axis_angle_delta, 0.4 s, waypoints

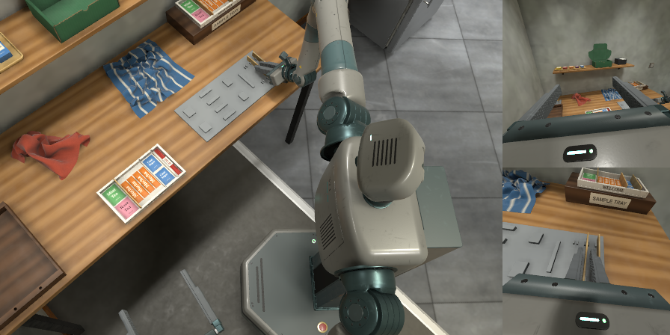R 217 -779 36, 55 -59 -59, -73 -68 0, 18. L 526 195 589, 51 -86 -7, -85 -52 11, 128. Base. Camera 409 314 1496, -9 -40 -91, -100 4 8

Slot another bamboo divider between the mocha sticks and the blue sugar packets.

right position: 0.0 0.0 0.0; gripper: 0.0
left position: 0.0 0.0 0.0; rotation: -0.63 -0.75 -0.22 0.1
base: 0.0 0.0 0.0
